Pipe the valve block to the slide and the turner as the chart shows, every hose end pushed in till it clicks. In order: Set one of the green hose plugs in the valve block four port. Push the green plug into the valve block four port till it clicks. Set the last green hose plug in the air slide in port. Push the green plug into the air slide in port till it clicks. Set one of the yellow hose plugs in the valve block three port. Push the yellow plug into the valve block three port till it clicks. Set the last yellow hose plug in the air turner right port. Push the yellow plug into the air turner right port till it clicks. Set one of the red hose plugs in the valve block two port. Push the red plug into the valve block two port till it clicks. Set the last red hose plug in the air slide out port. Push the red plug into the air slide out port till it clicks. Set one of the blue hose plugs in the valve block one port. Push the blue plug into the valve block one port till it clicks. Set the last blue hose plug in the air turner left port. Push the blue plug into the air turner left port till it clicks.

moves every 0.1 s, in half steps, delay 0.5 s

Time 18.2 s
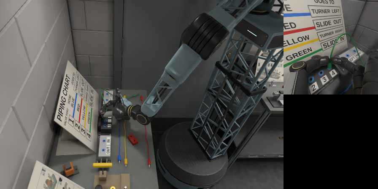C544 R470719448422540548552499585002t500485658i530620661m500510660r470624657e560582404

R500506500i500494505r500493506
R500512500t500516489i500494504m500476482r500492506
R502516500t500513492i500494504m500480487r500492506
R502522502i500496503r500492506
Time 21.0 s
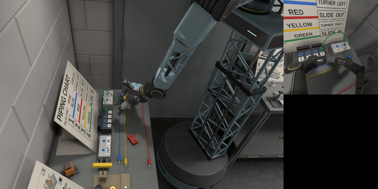C544 R490706450437571531527482595023t500476658i530619662m500522660r470625657e558546406

R516508549489482456500
R518508553489480454500
R519512558491476452500i500503497
R518512562493470452500
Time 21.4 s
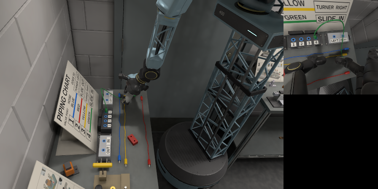C544 R495707460459589521511482598024t500475658i530619662m500522660r470625657e541533426

R522516564497466453500i500506495
R524518565503464454500
R524524565507462457500
R522532564510460461500
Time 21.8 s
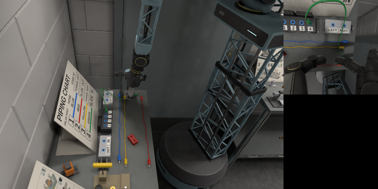C544 R500709469485598511493487599024t500475658i530619662m500522660r470625657e528527452

R519546558514462464500
R514560541515464468500e496602463
R507562521514472476500e499598465
R503552507510484487500e501572478
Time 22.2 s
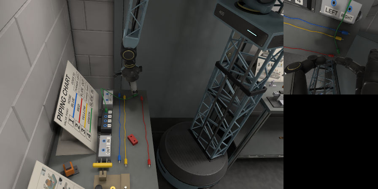C544 R505712482515598510468495594024t500475658i530621660m500522660r470625657e522532467

R502532502505494495500e502542488
R502516502
hold
hold
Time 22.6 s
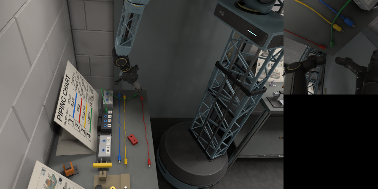C544 R510721494535590525443499582024t500475658i530624657m500522660r470625657e519548465

hold
R496512497
R491526494500498500500
R491534492
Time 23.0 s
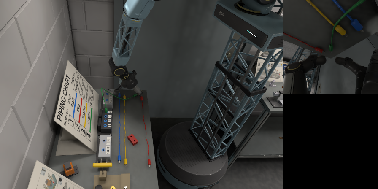C544 R510728495539587531437500577024t500475658i530625657m500522660r470625657e519559462

R489532492
R495530495500498502500
R498528498
R500522500
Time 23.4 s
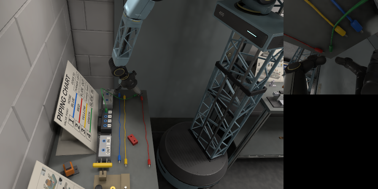C544 R510729495538587531437500577024t500475658i530625657m500522660r470625657e519560462

R502518502500500500500
R509510508
R516504513i500502498
R515502510i500500499
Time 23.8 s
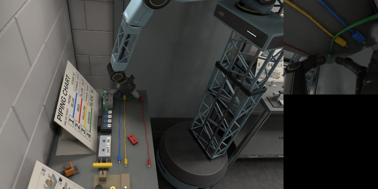C544 R508736493538587532436500577024t500475658i530625657m500522660r470625657e519567461

R507504505
Ri500501499
R500504502i500502498
hold
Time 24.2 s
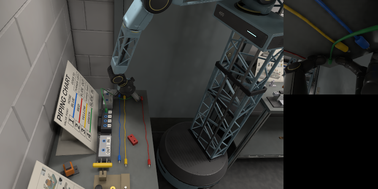C544 R509740494538587532435500576024t500475658i530625657m500522660r470625657e520571462

Ri500503497m500501501
Rt500501501m500499501
Rt500504501m500496501
hold
Ri500503497m500495500
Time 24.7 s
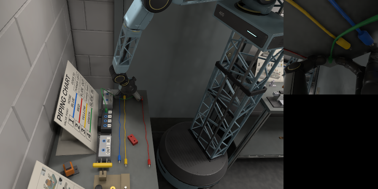C544 R510740495538587532435500576023t500476657i530622660m500522660r470625657e519570462

Rt500503500m500495500
Rm500495500
Rt500503501m500496501
Rt500503501m500496501
Rt500499501m500499500
Rt500502499i500501499m500494497r500498502
